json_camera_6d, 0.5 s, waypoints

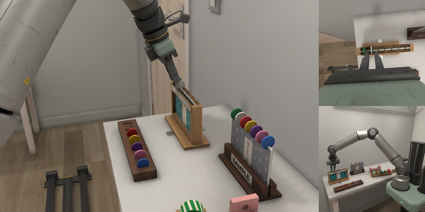R 43 -84 945, 38 80 46, 25 39 -89, 16. Base. Camera 473, -4 -91 -41
{"arm": {"position": [0.043, -0.084, 0.945], "rotation": [0.891, -0.451, 0.050, 0.248, 0.393, -0.886], "gripper": 0.016}, "base": [0.000, 0.000, 0.000]}

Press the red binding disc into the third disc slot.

{"arm": {"position": [-0.030, -0.048, 0.903], "rotation": [0.892, -0.450, 0.050, 0.247, 0.392, -0.886], "gripper": 0.016}, "base": [0.000, 0.000, 0.000]}
